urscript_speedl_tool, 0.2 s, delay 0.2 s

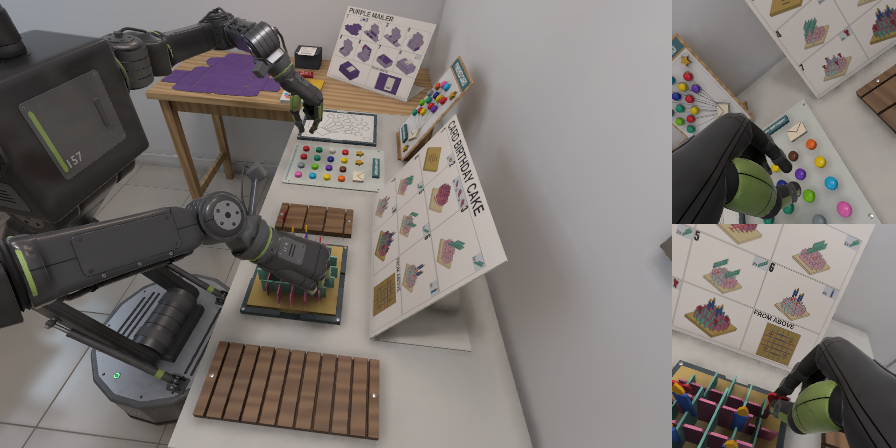R -19 482 360, 12 95 28, 98 -6 -20, 0, tips 15 41 125, 16 54 126, 6 44 68, -10 41 61, -22 40 55. L -57 433 797, -1 100 -2, -100 -1 9, 3, tips 15 -34 125, 16 -60 125, 7 -44 74, -10 -40 66, -21 -39 59. Base. Camera 591, 3 70 71, 100 -5 0

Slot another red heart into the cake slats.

speedl(in_tool([0.001, -0.003, 0.004, 0.00, 0.00, 0.00]), a=5) # right
rq_move(255) # right
set_thumb([0.000, 0.000, 0.000]) # right
set_index([0.000, 0.000, 0.000]) # right
set_middle([0.000, 0.000, 0.000]) # right
set_ring([0.000, 0.000, 0.000]) # right
set_little([0.000, 0.000, 0.000]) # right
speedl(in_tool([0.000, 0.000, 0.000, 0.00, 0.00, 0.00]), a=5) # left
rq_move(246) # left
set_thumb([0.000, 0.000, 0.000]) # left
set_index([0.000, 0.000, 0.000]) # left
set_middle([0.000, 0.000, 0.000]) # left
set_ring([0.000, 0.000, 0.000]) # left
set_little([0.000, 0.000, 0.000]) # left
set_base([0.000, 0.000, 0.00])
